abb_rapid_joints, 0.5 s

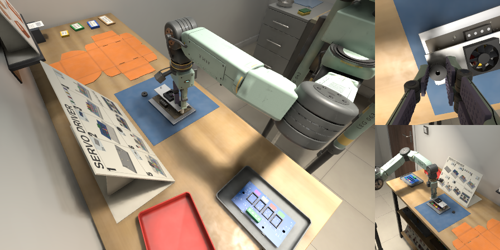R joints -16 110 84 106 70 90 -77, 589 -303 84, 1 0 -100, -24 -97 -1, 24. Torso joints 618. Base. Camera 870 101 564, -38 -50 -78, -80 60 1
MoveAbsJ [-15.6,109.7,84.3,106.0,70.3,89.9,-77.2], vmax, fine, tool0;
g_MoveTo 23.6;
Set_torso [617.9];
Set_base [0.0,0.0,0.0];

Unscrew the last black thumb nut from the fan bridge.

MoveAbsJ [-15.5,109.5,84.2,105.9,70.3,90.1,-140.2], vmax, fine, tool0;
g_MoveTo 19.8;
